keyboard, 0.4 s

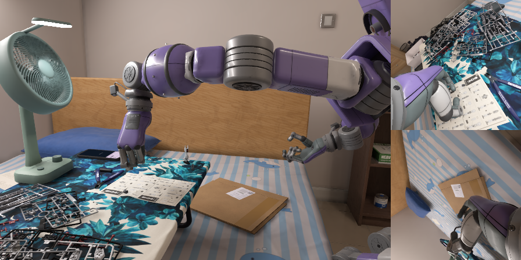R 327 317 1086, -96 -25 15, -22 95 21, 23, tips 17 21 107, 17 73 108, 6 43 74, -10 40 66. L -151 273 750, 10 94 33, 20 -34 92, 9, tips 17 -30 106, 18 -64 107, 6 -44 74, -10 -40 66. Camera 563, 0 24 97, 100 -1 0

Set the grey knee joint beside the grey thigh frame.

L> a21 f23 s20 k14 e18 j7
